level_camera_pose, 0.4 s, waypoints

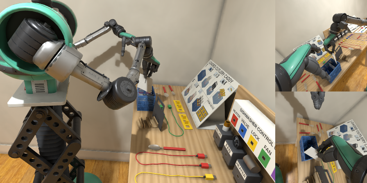R 76 367 972, -7 100 0, 60 4 80, 0, tips 15 39 124, 24 52 125, 5 52 125, -10 42 57, -22 41 51. L -19 276 1097, 19 87 -46, -85 38 37, 96, tips 15 12 123, 21 -106 124, 4 -106 125, -13 -107 122, -28 -104 102. Base. Camera 583, 3 43 90, 100 -7 0
R519592493493600500560504580000t500500500i500500500m500500500r500500500l500500500 L495569524519587454415538537096t500500500i500500500m500500500r500500500l500500500 B500500500

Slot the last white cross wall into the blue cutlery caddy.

R520595511500600505534495594000t503519492i498490496m500490494r501500500l500501499 L495569524518587454415537538096
